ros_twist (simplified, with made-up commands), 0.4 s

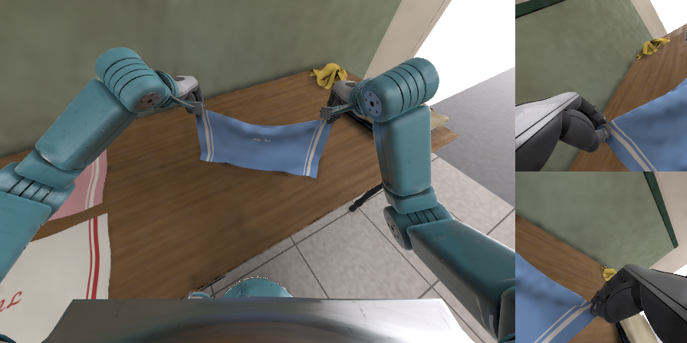R 564 -200 978, 26 -2 -96, 96 -7 26, 0, tips 16 38 124, 22 49 125, 4 46 124. L 587 167 977, 26 -2 -97, -96 7 -26, 0, tips 18 -45 121, 23 -56 125, 6 -52 124. Base. Head 0 55. Camera 170 0 1278, 57 0 -82, 0 -100 0

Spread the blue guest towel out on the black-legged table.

right_twist: {linear: {x: 0.053, y: 0.000, z: -0.052}, angular: {x: 0.00, y: 0.16, z: 0.03}}
right_gripper: {position: 0.000}
right_thumb: {thumb_x: 0.000, thumb_y: 0.000, thumb_z: 0.000}
right_index: {index_x: 0.000, index_y: 0.000, index_z: 0.000}
right_middle: {middle_x: 0.000, middle_y: 0.000, middle_z: 0.000}
left_twist: {linear: {x: 0.044, y: -0.001, z: -0.050}, angular: {x: 0.00, y: 0.16, z: 0.03}}
left_gripper: {position: 0.000}
left_thumb: {thumb_x: 0.000, thumb_y: 0.000, thumb_z: 0.000}
left_index: {index_x: 0.000, index_y: 0.000, index_z: 0.000}
left_middle: {middle_x: 0.000, middle_y: 0.000, middle_z: 0.000}
cmd_vel: {linear: {x: 0.000, y: 0.000}, angular: {z: 0.000}}
head: {pan: 0.00, tilt: 0.00}
